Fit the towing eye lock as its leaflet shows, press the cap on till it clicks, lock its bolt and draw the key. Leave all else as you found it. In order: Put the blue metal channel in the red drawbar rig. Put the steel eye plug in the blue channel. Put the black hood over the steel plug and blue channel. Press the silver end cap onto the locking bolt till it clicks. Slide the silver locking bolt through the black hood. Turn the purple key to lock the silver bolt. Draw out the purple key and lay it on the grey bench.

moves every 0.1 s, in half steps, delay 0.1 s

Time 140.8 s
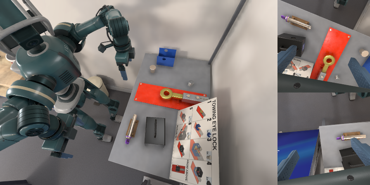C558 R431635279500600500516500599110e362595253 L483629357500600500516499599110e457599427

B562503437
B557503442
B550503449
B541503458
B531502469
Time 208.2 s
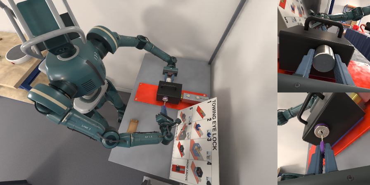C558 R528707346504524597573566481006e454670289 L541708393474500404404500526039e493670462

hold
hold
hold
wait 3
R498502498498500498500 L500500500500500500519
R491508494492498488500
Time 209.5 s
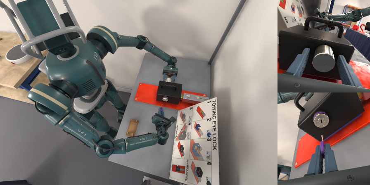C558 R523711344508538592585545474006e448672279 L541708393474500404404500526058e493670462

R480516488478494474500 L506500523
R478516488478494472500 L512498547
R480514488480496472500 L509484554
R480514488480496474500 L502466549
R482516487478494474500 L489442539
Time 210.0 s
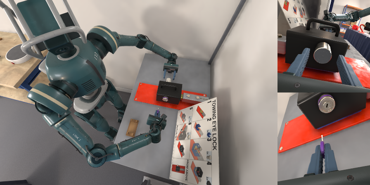C558 R517715340517554583595514472006e439671268 L543704404474500404404500526058e493667465

R486520489480494476500 L483424529
R489524492488496486500 L479418527
R491530494 L480422523
R494534497 L485452514
R500530500500500500529 L495484505
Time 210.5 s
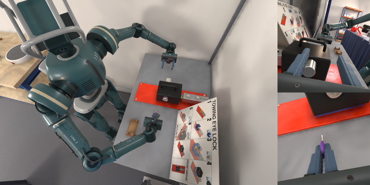C558 R514721338521559578597500474006e435671266 L539686410474501403403500526058e487655478

R502518500
hold
hold
hold
R500500500 L500500500
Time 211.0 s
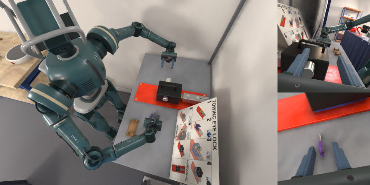C558 R514725338521559578597500474035e435673267 L539685410474500404404500526058e487653479

hold
hold
R494484479
R487464459
R482444452
R475430459
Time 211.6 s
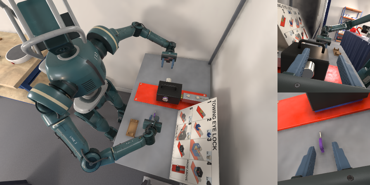C558 R513721334521559578597500474035e433671264 L539685411474500404404500526058e487653479

R469416466
R468416472
R480446484
R493482495502500500500
hold
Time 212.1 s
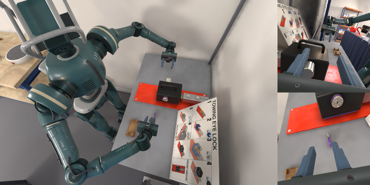C558 R505702325521560577597499474035e425662253 L538685410474500404404500526058e487653479

hold
hold
hold
hold
hold
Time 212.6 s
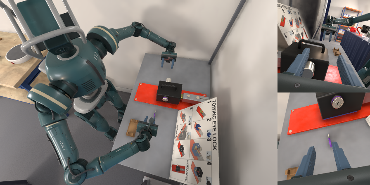C558 R505702325521559578597500474035e425662253 L538685410474500404404500526058e487653479

hold
hold
hold
hold
hold
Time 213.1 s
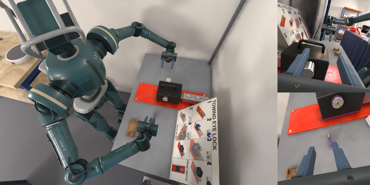C558 R505702325521559578597500474035e425662253 L539685410474500404404500526058e487653479

done
